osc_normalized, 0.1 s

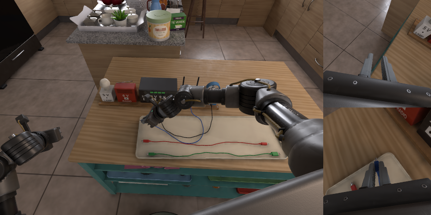R 597 -62 56, 37 51 -78, 80 -59 0, 11. L 572 318 143, 71 6 -71, 9 -100 0, 22. Camera 124 -21 712, 62 -17 -77, -27 -96 0

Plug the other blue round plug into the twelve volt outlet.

[0.031, -0.008, 0.019, 0.001, 0.001, -0.113, 1.00, 0.000, 0.000, 0.000, 0.000, 0.000, 0.000, 0.61]
